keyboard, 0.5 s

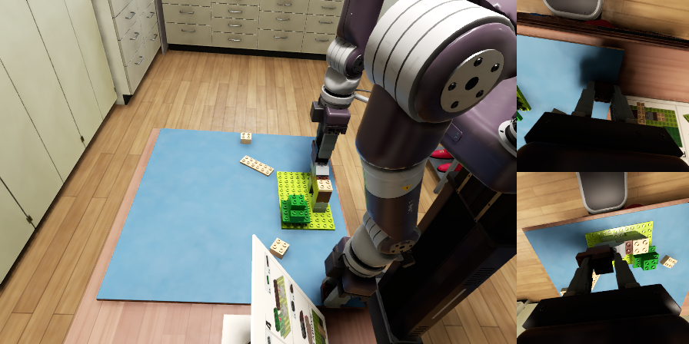R 188 468 592, 0 100 0, 2 0 -100, 40. L 185 589 288, -17 99 2, -5 1 -100, 31. Base. Camera 1495, 5 69 72, 100 -7 0

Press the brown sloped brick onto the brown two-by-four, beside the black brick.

R> d3 r41 w28 q14 z10 L> d2 r15 w8 i1 q2 l5 x31
